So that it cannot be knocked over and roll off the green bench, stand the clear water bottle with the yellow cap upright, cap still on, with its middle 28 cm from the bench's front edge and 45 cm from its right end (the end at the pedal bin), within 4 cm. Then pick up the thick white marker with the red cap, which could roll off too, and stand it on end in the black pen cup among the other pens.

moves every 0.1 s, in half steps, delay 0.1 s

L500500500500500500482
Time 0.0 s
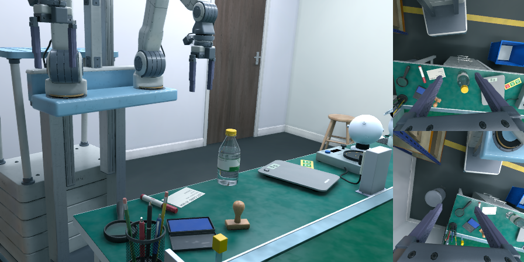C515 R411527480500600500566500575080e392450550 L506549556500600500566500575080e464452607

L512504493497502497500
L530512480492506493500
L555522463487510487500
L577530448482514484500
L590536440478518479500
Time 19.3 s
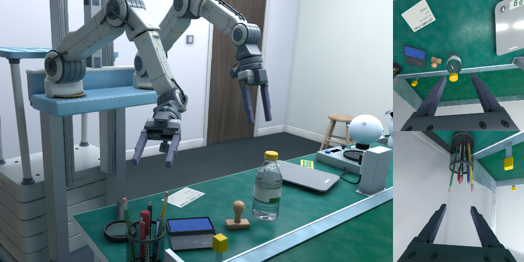C515 R479569427490533406599498489060e449489512 L548561501520594473581500559061e492478572

hold
hold
hold
hold
hold
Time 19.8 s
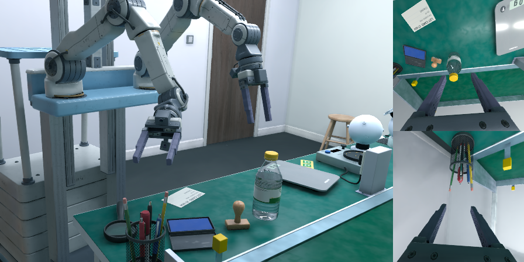C515 R480568428490533406599498489060e450488512 L548561501520594473581500559061e492478572

hold
hold
hold
hold
hold
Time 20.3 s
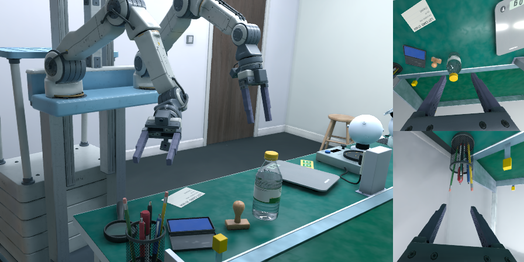C515 R480568428490533406599498489060e450488512 L548561501520594473581500559061e492478572

hold
hold
hold
hold
hold
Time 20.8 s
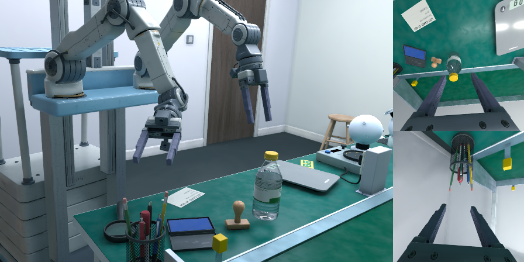C515 R480568428490533406599498489060e450488512 L548561501520594473581500559061e492478572

done
